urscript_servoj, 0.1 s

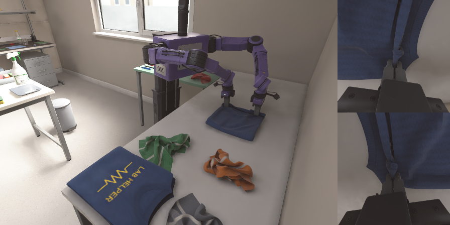R joints 96 -12 63 90 -70 -61 100, 337 176 816, 2 19 -98, 29 -94 -17, 7. L joints 99 39 56 93 -67 -82 -86, 522 237 816, 0 18 -98, -29 94 17, 8. Torso joints 744. Base. Camera 999 -832 1416, -69 53 -50, 61 79 0
servoj([1.6680, -0.2045, 1.1045, 1.5651, -1.2303, -1.0603, 1.7395]) # right
rq_move(237) # right
servoj([1.7212, 0.6754, 0.9773, 1.6174, -1.1728, -1.4320, -1.5056]) # left
rq_move(234) # left
set_torso([0.744])
set_base([0.000, 0.000, 0.0000])

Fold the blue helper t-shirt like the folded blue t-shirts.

servoj([1.6895, -0.1943, 1.1268, 1.5798, -1.2044, -1.0837, 1.7426]) # right
rq_move(234) # right
servoj([1.7460, 0.6843, 0.9823, 1.6321, -1.1482, -1.4611, -1.4991]) # left
rq_move(236) # left
set_torso([0.731])
